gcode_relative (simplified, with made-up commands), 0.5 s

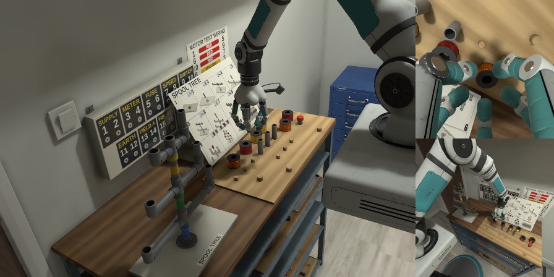R 542 -227 160, -1 4 -100, 34 94 4, 37, tips 0 -26 146, 25 -8 147, 16 22 146, -16 21 147, -25 -8 146. Base. Camera 12 757 767, 51 -70 -50, -84 -54 -10

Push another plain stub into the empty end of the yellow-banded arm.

G91 G1 X0.4 Y-58.7 Z-12.5 A-1.9 B-0.1 C-6.4 S36.9
